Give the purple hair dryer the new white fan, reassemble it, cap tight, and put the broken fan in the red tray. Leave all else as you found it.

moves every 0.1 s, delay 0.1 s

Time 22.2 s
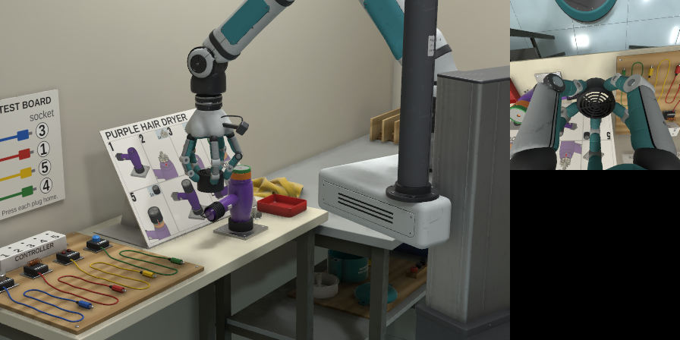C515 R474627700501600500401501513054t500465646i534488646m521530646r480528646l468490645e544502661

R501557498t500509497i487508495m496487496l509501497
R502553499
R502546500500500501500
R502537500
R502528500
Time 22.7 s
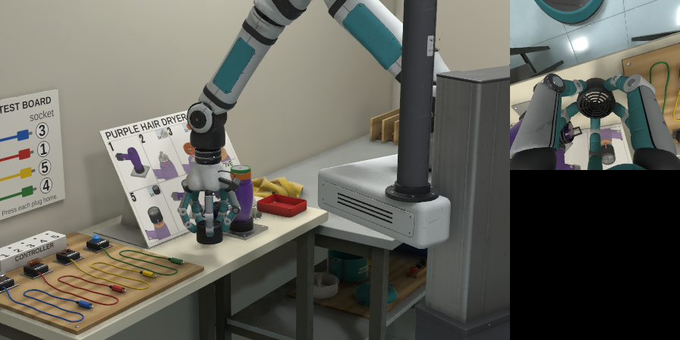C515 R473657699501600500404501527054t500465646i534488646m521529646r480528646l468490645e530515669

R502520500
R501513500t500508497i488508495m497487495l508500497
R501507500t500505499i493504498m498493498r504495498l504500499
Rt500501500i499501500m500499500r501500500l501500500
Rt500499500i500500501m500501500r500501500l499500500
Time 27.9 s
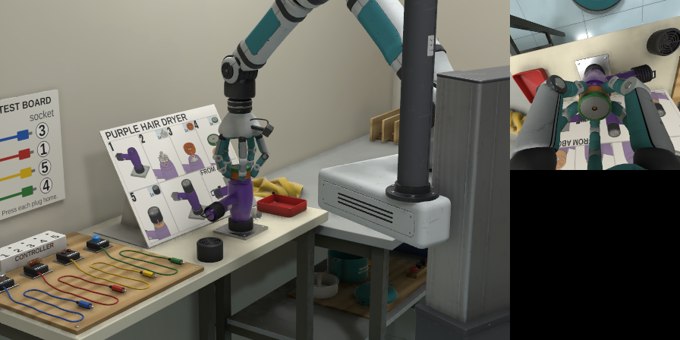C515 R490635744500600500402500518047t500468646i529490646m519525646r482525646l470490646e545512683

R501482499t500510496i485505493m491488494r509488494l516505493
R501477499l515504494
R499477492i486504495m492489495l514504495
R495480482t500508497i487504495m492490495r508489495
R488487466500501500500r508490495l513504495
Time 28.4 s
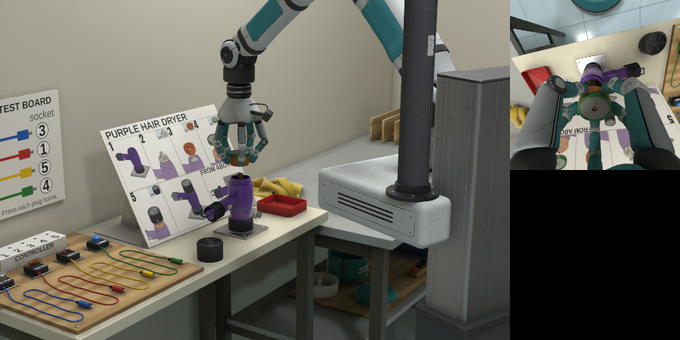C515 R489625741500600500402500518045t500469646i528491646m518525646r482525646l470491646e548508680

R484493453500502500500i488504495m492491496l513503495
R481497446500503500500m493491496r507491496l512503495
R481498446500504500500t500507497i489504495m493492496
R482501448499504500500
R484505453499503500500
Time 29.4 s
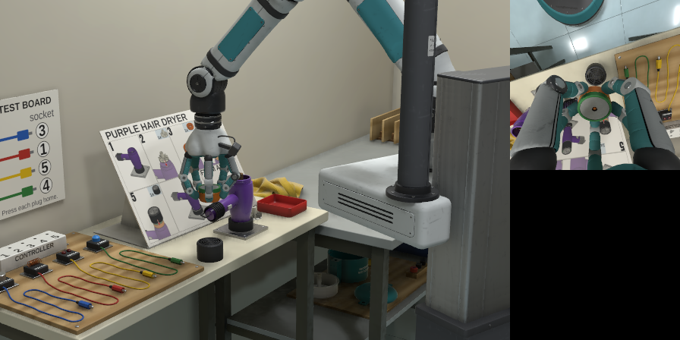C515 R473638699500600500404500527046t500469646i528491646m518525646r482525646l470491646e540505663

R502542499
R502532499
R502524500
R501516500
R501509500
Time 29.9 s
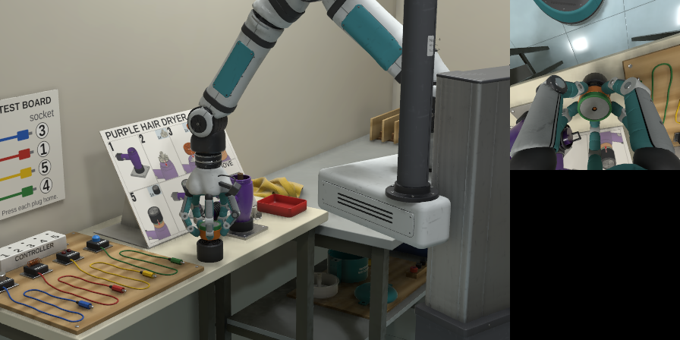C515 R473658699501600500404501527046t500469646i528491646m518525646r482525646l470491646e530515668

R501503500
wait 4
Rt500505498i492502497m495493497r506493497l509502497
R501498499t500502499i497501499m498498499r502498499l503501499
Rt500499500i501500500m500501500r500501500l499500500
Rm500501500
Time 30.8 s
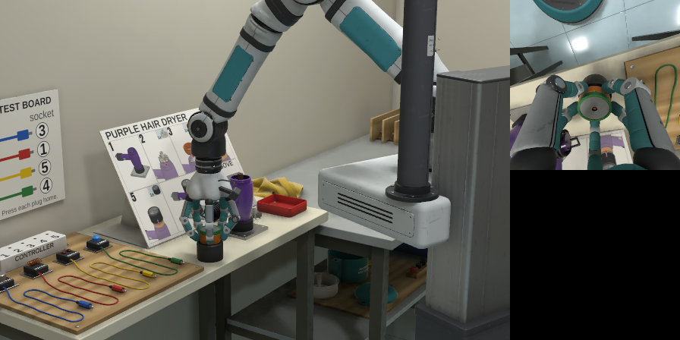C515 R473660699500600500404500527046t500469646i529491646m518525646r482525646l470490646e529517669

Rt500499500i501500500m500501500r500501500
Rt500499500m501501500r499501500l499500500
R501496500t500497500i503499500m502502500r498502500l497499500
R501491500t500495500i506498500m503504500r497504500l494498500
R502483500i506498500r497504500l495498500
R502475500t500497500m502503500
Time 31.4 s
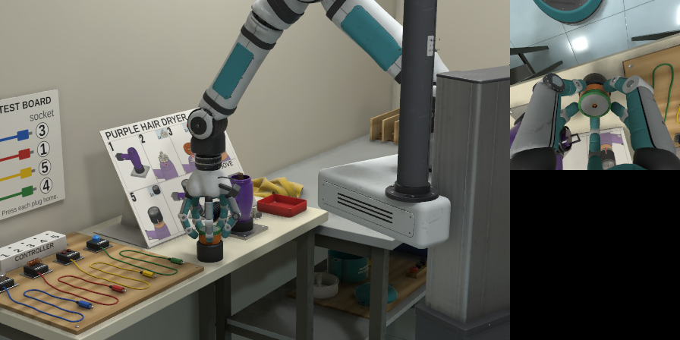C515 R473657699500600500404500527056t500464646i534489646m521529646r479529646l465489646e530516668

R502465500
R502456501t500500501i499500500m499499500r501499500l502500500
R503450505t500504500i495501500m497496500r503496500l505501500
R506450512t500508500i491503500m495493500r505493500l508502500
R510461523t500510500i489503500m494491500r507491500l510503500
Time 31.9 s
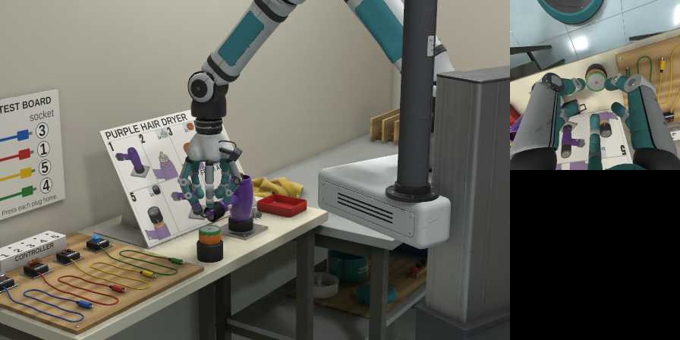C515 R474635700500600500404500526056t500464646i534489646m521529646r479529646l465489646e540506664

R513475533500499500500t500511500i489504500m494491500r507491500l511504500
R517488545500497500500t500503499i495502498m497496498r503496498l505502498
R521496553500496500500t500511495i485505493m490487493r510487493l516505493
R522500555500497500500t500501500i499500500m499499500r501499500l501500500
R522500553500497500500t500501500i499500500m500500501r501499500l501500500
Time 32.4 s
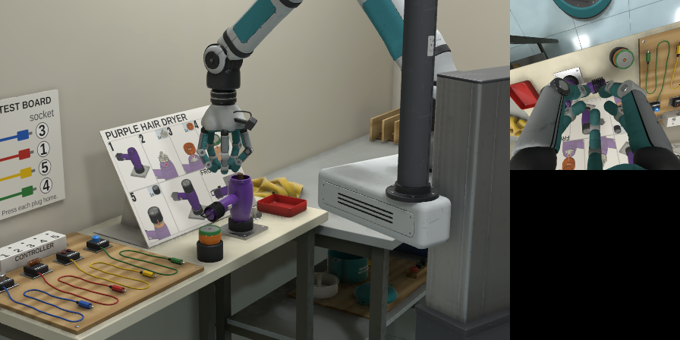C515 R483626726500600499402500522023t500479644i518494643m511515643r489515643l482494643e547505672

R519503546t500507497i490503495m494492495r506491495l510503495
R516506537501499499500t500499502i502499502m501501502r499502502l499500502
R510511524t500501500i498501500m499498500r501498500l502501500
R506513512t500507497i490503495m494492495r506492495l510503495
R503508504t500499501i503499502m502502502r498502502l498499502
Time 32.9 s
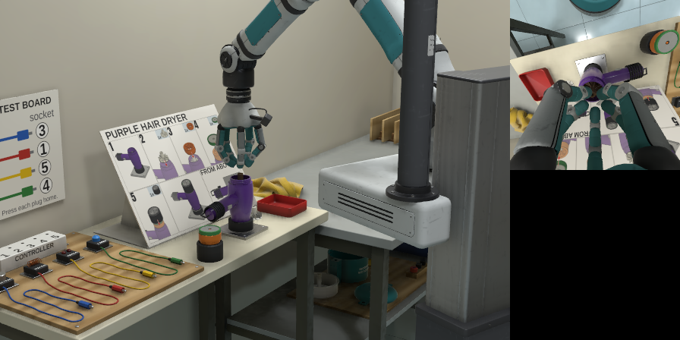C515 R489630743501600499402501520022t500479645i517494644m511515644r489515644l482494644e547510681

Ri507498503m504505503r496506503l494498503
Rl490497505
hold
R502500500t500500501i500500501m500500501r500500501l500500501
R502506500t500501499i498500499m499499499r501498499l502501499
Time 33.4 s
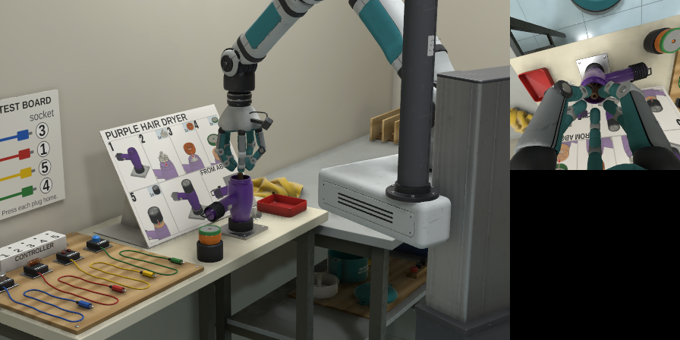C515 R490632744500600500402500520028t500478646i521493646m513518646r487518646l479493646e546511682

R501511500t500506497i492503496m495493496r505493496l508503496
R501511500t500502500i499500500m499499500r501499500l502501500
R501508500t500504502i497501502m498497502r502497502l502501502
Rt500504502i496501502m500500502l500500502
R502500499t500504501i497501501m498498501l503501501
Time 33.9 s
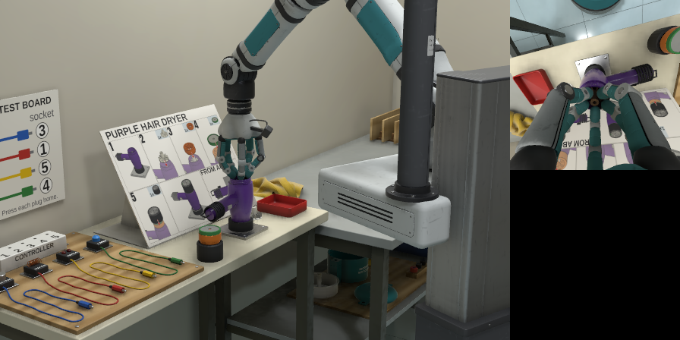C515 R490637744501600500402501520019t500483647i517494647m511514647r490515647l483495647e545513684

Rt500504500i495502500m497496500r503496500l505502500
Rt500505497i494502496m495493496r505493495l508502496
Rt500502500i499500500m499499500r501498500l501500500
R501498500t500501499i499500499m499499499r501499499l502500499
R501495500t500504498i494502497m496496497r504495497l506502497
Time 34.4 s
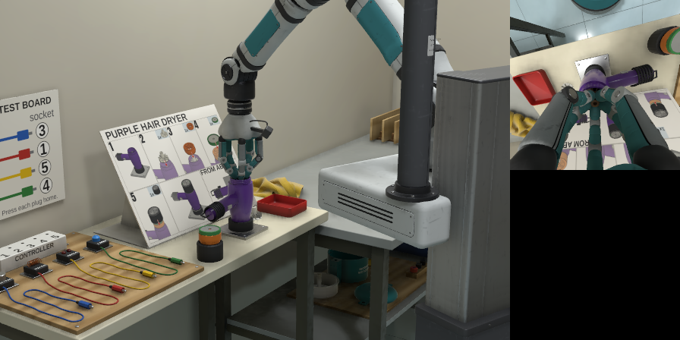C515 R490637744501600500402501520011t500487646i513496646m508511646r492511646l487496646e545513684

R502489500t500509495i487504493m492490493r508489492l513505492
R502481500t500510494i485505491m491488491r509487491l515505491
R502474501m492489492
R506474506500499501500t500509495i487504493
R512478515r509489492
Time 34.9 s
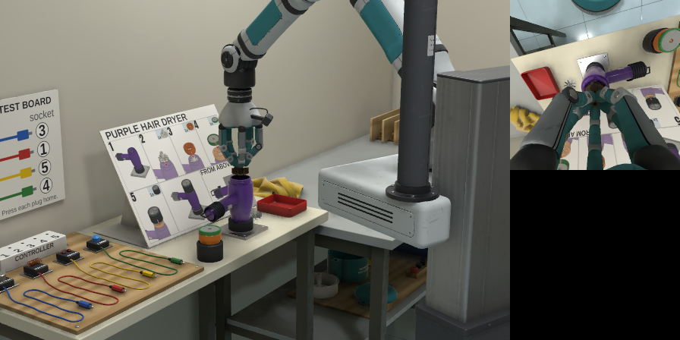C515 R490628745500600500402500520008t500489645i512496645m507510645r493510645l488496645e547510681

R521487530500496500500i487504492
R529494542500493500500
R535498549500491500500i487504492m492490493r508489492l513504492
R536499550500490500500
R533499546500491500500
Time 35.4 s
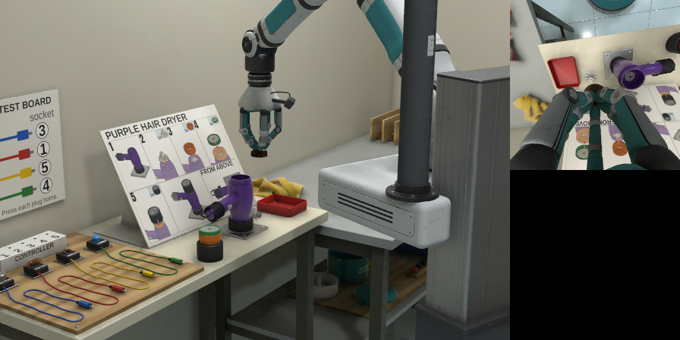C515 R504623765500600500400500508008t500488645i512496645m508510645r493510645l488496645e553512688

R529501540501492500500t500508496i488504493m493491494r508490493l512504493
R522509531501494500500
R517521522501495499500
R511538514501496499500t500507496i489504494l511503494
R506551507501497500500m493492494r507491494
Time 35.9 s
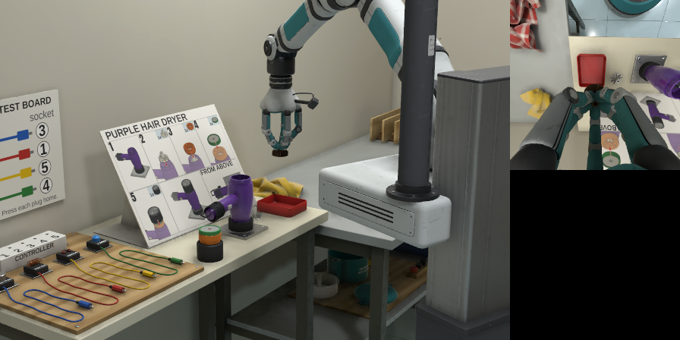C515 R516633784500600500400500495008t500488646i512496646m508510645r493510646l488496646e556524702

R503554502t500506496i490503494m494492495l510503494
R501548500m494493495r506492494
R501538499t500506497i491503495r506492495l509503495
R501528499i490503494r506492494l510503495
R501515499t500507496i489503493m493492494r507491494l511503494
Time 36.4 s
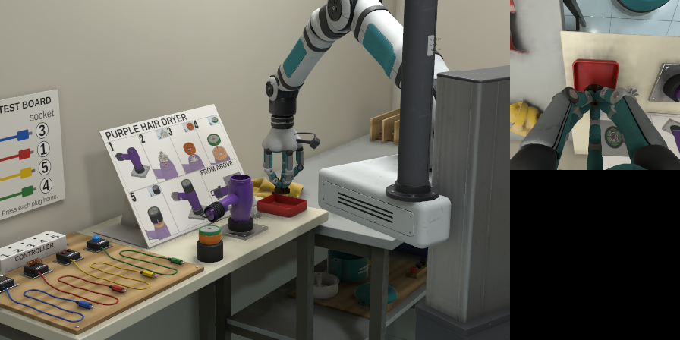C515 R517657784500600500400500493009t500488646i512496646m507510646r493510646l488496646e553536709

Rt500507496i489503494
Rt500506496i490503494m494493495r507492494l510503494
Rt500506497i491503495
hold
Ri490503494
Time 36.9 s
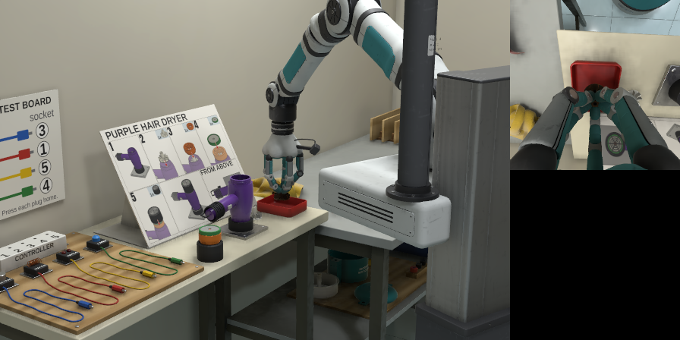C515 R517658784500600500400500493009t500488646i512496646m507510645r493510646l488496646e553536709

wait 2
R500500499i491503495m495493496r506492495l509503495
hold
Rt500505497m495494496r506493495
R501498500i492503495l508502495
R501502500r505493496l508502496
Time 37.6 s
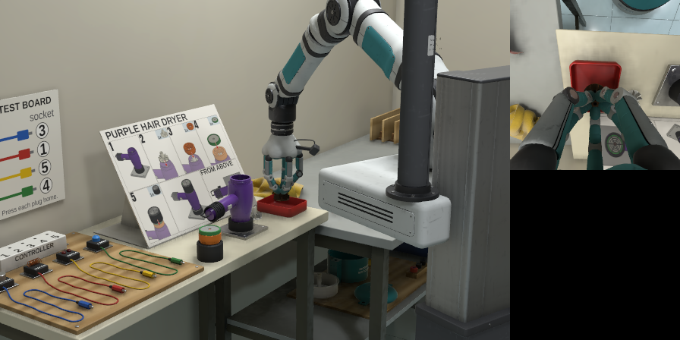C515 R516659784500600500400500493009t500488646i512496646m508510646r493511646l488496646e553536709

R502508500
R502513500
R501513500r506493494l509503495
R501512499
R500508499
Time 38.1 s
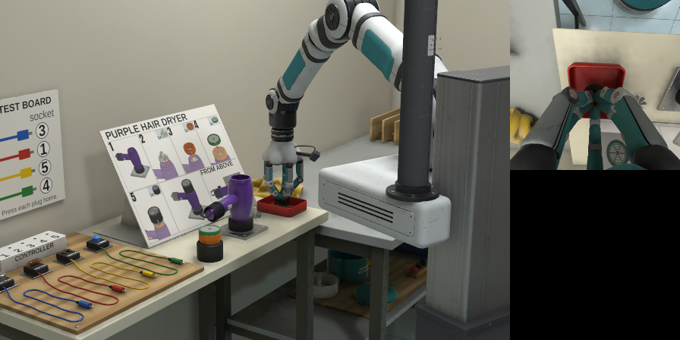C515 R517664785500600500400500493009t500488646i512496646m507510646r492510646l488496646e552540711

R501504500t500502499i496501498m498497498r503496498l504501498
Rt500501500i499500500m500500501r500500501l500500501
R501499499t500499500i501500500m500501500l499500500
Rm500501500r499500500
Rt500499499i501500499m500501499r500501499l499500499
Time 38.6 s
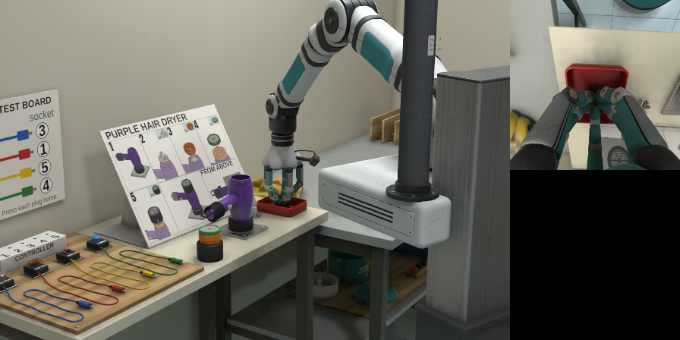C515 R517666785500600500400500493011t500487646i513496646m508511646r492511647l487496647e552541711

Rt500499499m501501499r499501499l499499499
Rt500495500i505498500m503504500r497505500l495498500
hold
Rt500495501
R501496499t500496501i503499501m502502501l497499501
R501490499t500494500i505498501m503504500r497504500l495498500
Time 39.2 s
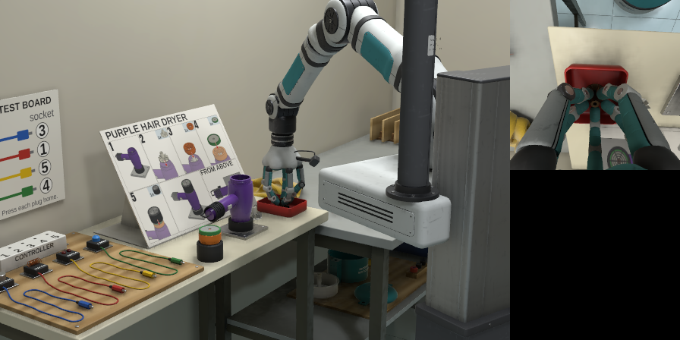C515 R517666785500600500400500493022t500481646i518494646m511515646r489516646l482494646e552541711

R499484498
R495480495500498500500t500497500m502503500l497499500
R485482488500494500500
R473489479500487500500
R466496474500484500500
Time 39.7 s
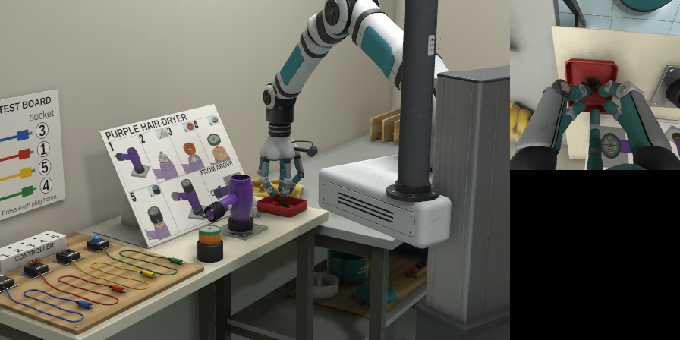C515 R514659782500600500401500489031t500476646i522493647m514519646r486519646l478493646e551536708

R467500474500485500500
R474505479500490500500
R485510487
R494510494499499501500
R498505498
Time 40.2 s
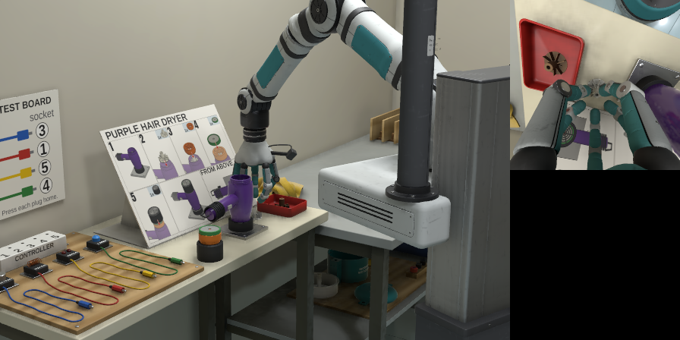C515 R498660770501600501405501468032t500476646i523493647m514519646r486520646l477493647e543535703

hold
hold
hold
R502505500t500503500i498501500m499498500r502498500l502501500
R502511501t500503499i495502498m497496498r503496498l505502498
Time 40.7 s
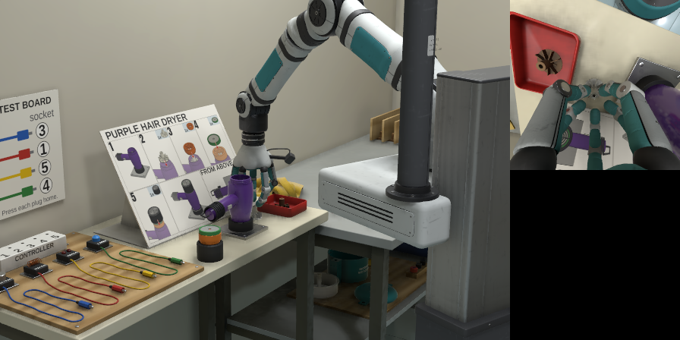C515 R497662770500600500405500468032t500476646i523493647m514519646r486520646l477493647e543536703

R502511501t500501500i499501500m500499500r500499500l501500500
R501507500t500503500i497501500m498498500r501498500l503501500
R501503499t500506501i497501501m497496501r503496501l503501501
R501500499t500505501i496501501r505493501
Rt500505500i495501500r503496500l505501500
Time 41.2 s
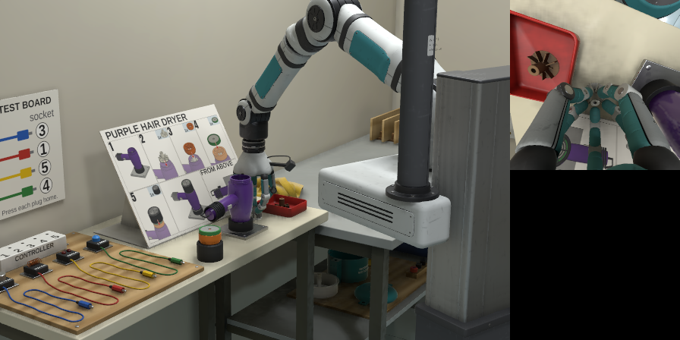C515 R498667770500600500405500468019t500483647i518494647m510514647r489515647l482494647e542539705

Rt500504500i494502500m497496500r503496500l505502500
Rt500503499i496501498m499498499r502497498l503501499
R501497500t500508496i489504494m494491494r507490494l510503494
R501489500t500501500i499500500m499499500r501499500l502500500
R502477499501500500500t500502499i497501499m498498499r502498499l503501499
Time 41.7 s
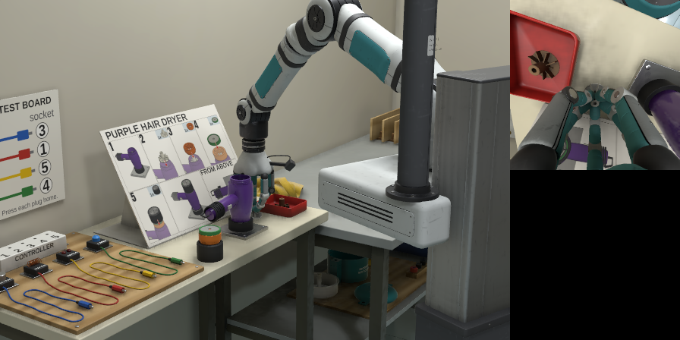C515 R498666770500600500405500468009t500487646i512496646m508510645r493510646l487496645e542539705

R502462499503500502500t500506497i492503496m495494497r505494496l507503497
R501449499505500505500t500510494i486505491m492489492r509488491l513505492
R502442499508500508500t500508495i488504493m493491493r507490493l511504493
R502441497510500509500t500507496i490503494m494492494r506491494l510503494
R501446494509504509500t500506497i490502495m494493495l509503495
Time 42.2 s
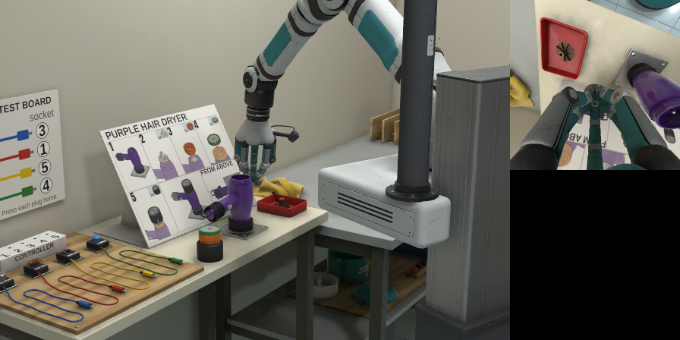C515 R498642770491599510406495468008t500488646i512497646m508510645r493510646l488496646e548522696

R499454489506507508500i489502494r507491494l510503494
R496468482502512506500t500507496m493492494
R493481474499516504500m493493495
R491492464496521504500
R489498457495524505500
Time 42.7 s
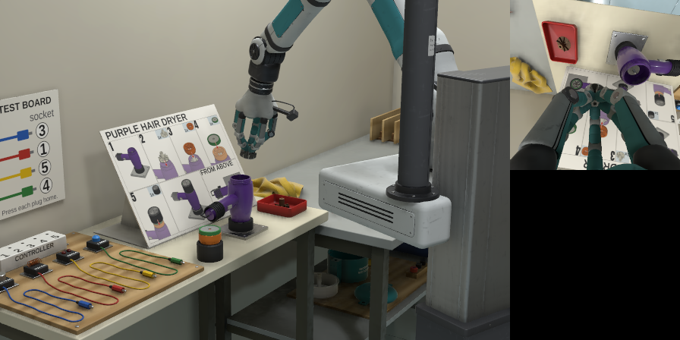C515 R495623761483597520402485488008t500488646i512496646m508510645r493510646l488496646e556506682

R490504459496521505500
R493508467497515503500t500506497i490502494m494493495r506492494l509503495
R496513481498508502500
R498514492499503501500
R501510497
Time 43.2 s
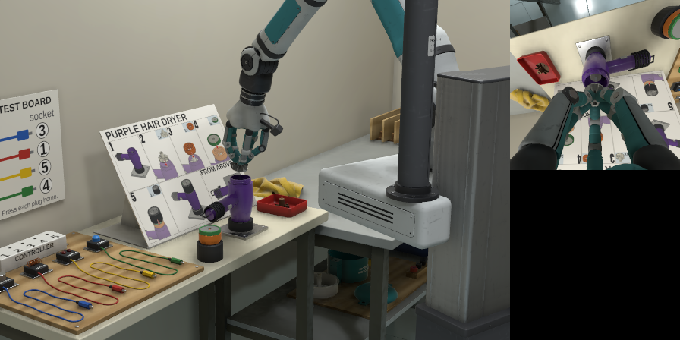C515 R490628744482597520404479517008t500488646i512496646m508510646r493510646l488496646e555502674

hold
hold
hold
R502502500499500499500
R502506500
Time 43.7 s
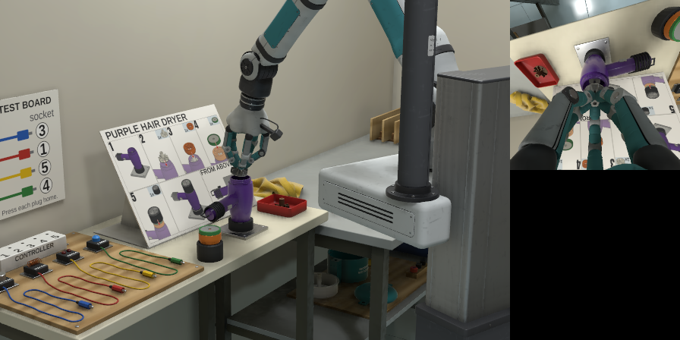C515 R490630743483597519404480518008t500488646i512496646m508510646r493510646l488496646e553503675

R502505499499500500500
R503502498499500499500
R503500498496500496500i490501495m494494495r506493495l508503495
R500501500492500493500
R497502504489500490500
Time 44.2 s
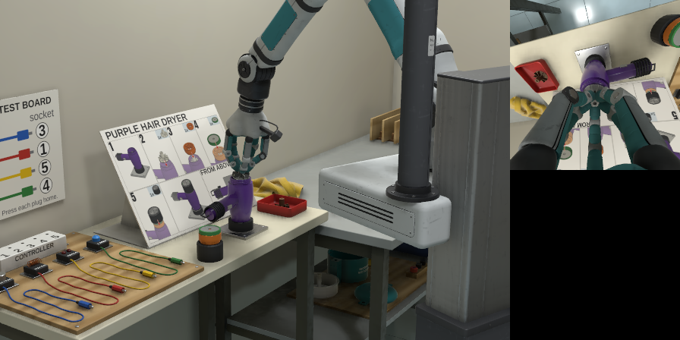C515 R491632743488598514403485519008t500488646i512496646m507510645r493510646l488496646e552504676

R497503505488498489500
R498504503492492493500
R500505501497486497500
R501505500500483500500
R501506500500482501500
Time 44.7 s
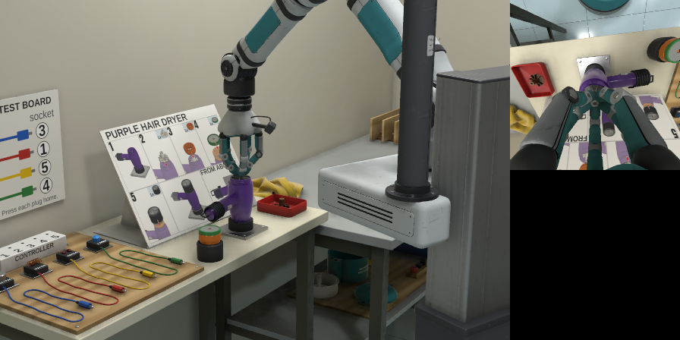C515 R490635744500600500400500505008t500488646i512496646m507510645r493510646l488496646e546512683

R502506500500483500500
R501505500500486500500
R501502500500492500500
hold
hold
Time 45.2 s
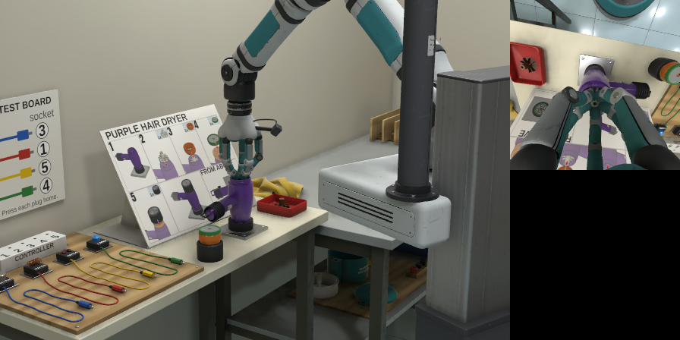C515 R490637744500600500402500481008t500488646i512496646m507510645r493510646l488496646e545513684

Rt500505497i492502496m495495497r505494496l507502496
R502499499t500502499i497501499m498498499r502498499l502501499
Rt500499500i501500500m500501500r500501500l499500500
hold
Rt500499500m501501500r500501500l499500500
R501499500t500501500m500499500r500499500l501500500
R501496500t500499500i501499500m501501500r499501500l499500500
R501492500t500494500i505498500m503504500r497504500l495498500
R501486499t500489500i511496500m505508500r494509500l491497500
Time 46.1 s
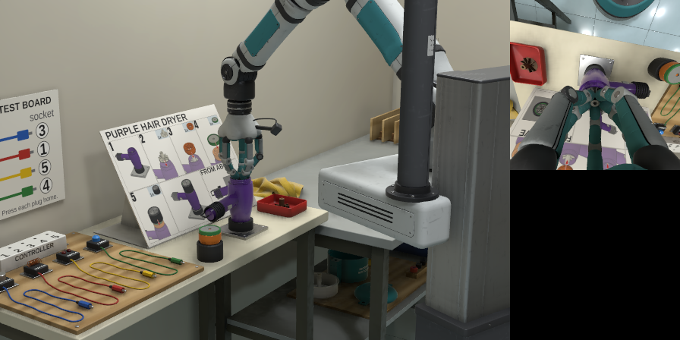C515 R490636744500600500402500481014t500485646i514495646m509512646r491512646l485495646e545513684

R501481498t500488500i512496500m507510500r493510500l488496500
R498479490500501500500t500488500i512496500m508511500r492511500l488496500
R494481479500504500500t500489501i511497501m508511501r493510501l488496501
R488487463500510500500t500489500i512497501m508511501r493510501l488496501
R483493450500516500500t500489500i512496501m507511501r493510501l488496501
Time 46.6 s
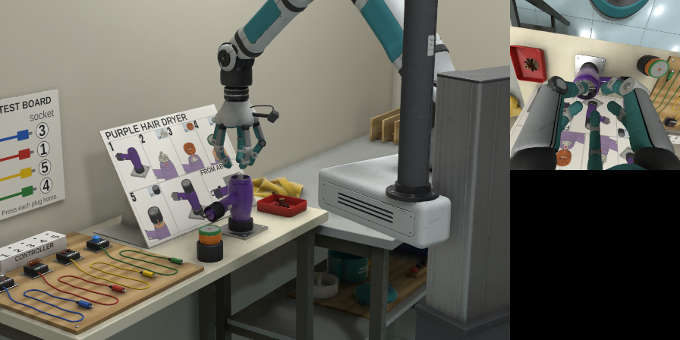C515 R487627738500600500401500486047t500468647i529490646m519525646r482525646l470490646e547508679

R480497443500521500500t500492500i509497500r494508500
R480499442500522501500t500495500m503504500
R482503447499519501500
R485509454499514500500
R489524465499508500500
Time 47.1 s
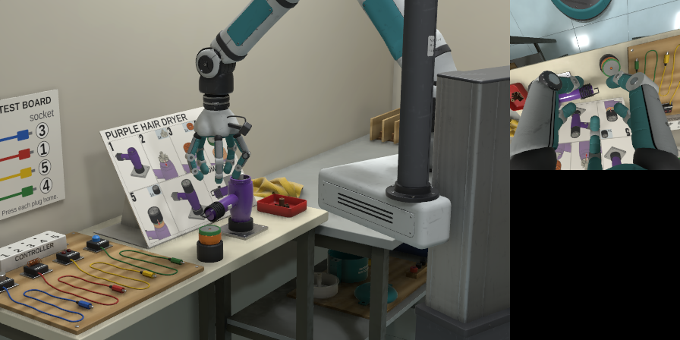C515 R476627708500600501402500522068t500458647i540487647m525534647r475534647l460487647e546503665

R493537476
R497541487
R500539494
R502531498
R502521500
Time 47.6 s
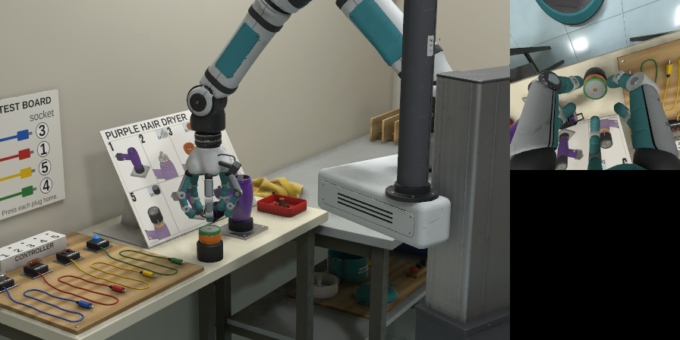C515 R473647699501600500404501526068t500458647i540487647m525534647r475534647l460487647e536509665

R501510500
R501503500
hold
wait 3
R502498500
hold
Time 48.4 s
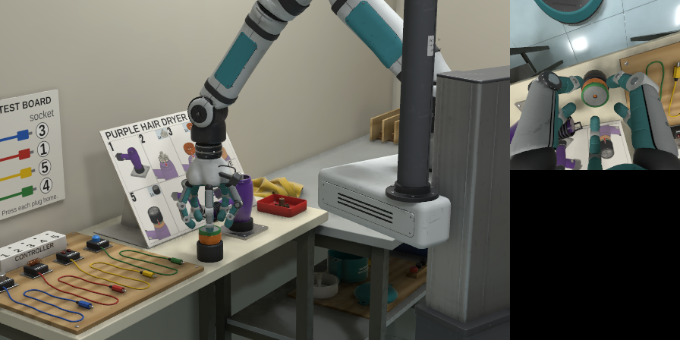C515 R473652699500600500404500526068t500458647i540487647m525534647r475534647l460487647e533512667

hold
hold
R501510500i499500500r500499500l501501500
R501519500t500505499i493502498m496494498r504494498l508503498
R501519500t500501500i498501500m499499500r501499500l502501500
R501513500t500504500i496501500m497497500r503497500l504501500
